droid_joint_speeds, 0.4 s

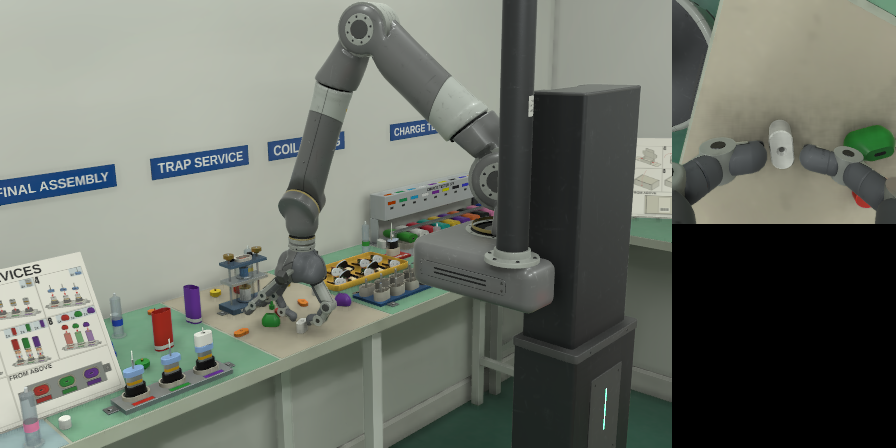R joints -21 39 0 122 -7 18 0, 484 165 823, 6 1 -100, 94 33 6, 26, tips 0 -26 158, 30 125 157, 0 23 160, -30 123 158. Torso joints 797. Base. Camera -697 1140 1434, 71 -66 -24, -68 -73 -3

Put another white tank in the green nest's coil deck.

[0.00, 0.00, 0.00, 0.00, 0.00, 0.00, 0.00, 0.91, 0.000, 0.015, 0.000, 0.000, 0.000, 0.000, 0.000, -0.018, 0.001, 0.000, 0.000, 0.000, 0.000, 0.000, 0.000, 0.000]
